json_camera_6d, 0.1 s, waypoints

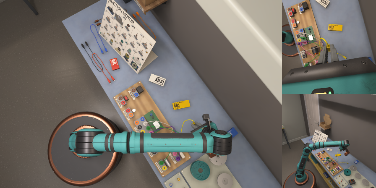R 279 160 1001, -19 -16 97, 88 -46 10, 11. Base. Camera 1268, -1 -23 -97
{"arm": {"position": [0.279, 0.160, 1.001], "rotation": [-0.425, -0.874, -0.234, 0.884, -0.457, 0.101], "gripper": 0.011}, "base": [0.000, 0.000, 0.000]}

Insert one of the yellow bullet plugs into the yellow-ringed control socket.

{"arm": {"position": [0.157, 0.168, 1.034], "rotation": [0.054, -0.880, -0.471, 0.997, 0.074, -0.024], "gripper": 0.000}, "base": [0.000, 0.000, 0.000]}
